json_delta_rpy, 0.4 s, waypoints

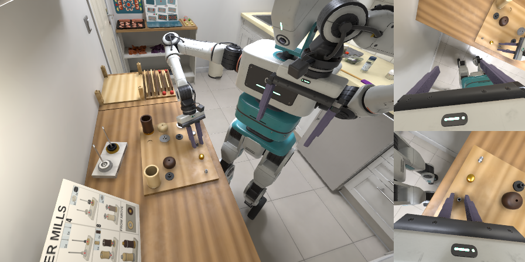R 329 -179 34, 8 43 -90, 98 -19 0, 33. L 345 139 382, 0 0 -100, 0 -100 0, 128. Base. Camera 774 202 719, -53 -46 -71, -69 73 4

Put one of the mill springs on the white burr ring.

{"right": {"position": {"x": 0.1, "y": 0.1, "z": -0.1}, "grip": 0.00}, "left": {"position": {"x": 0.1, "y": 0.0, "z": 0.0}}, "base": {"forward": -0.1, "left": 0.0, "turn_left": 0.0}}
